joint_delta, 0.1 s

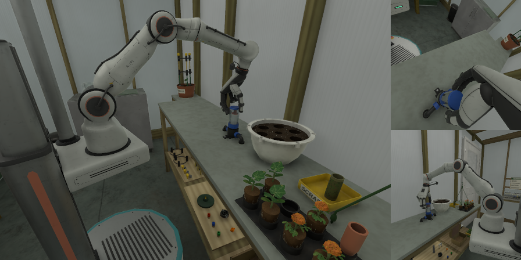R joints 16 40 67 -11 93 -138, 676 -146 157, 0 -34 -94, 1 94 -34, 64, tips 21 23 177, 33 109 178, 9 109 178, -14 57 94, -31 56 85. Torso joints 500. Base. Camera -79 -722 455, 59 70 -41, 76 -65 -2

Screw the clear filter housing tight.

R488523462428593281499t500500500i500500500r500500500l501500499 B500500500
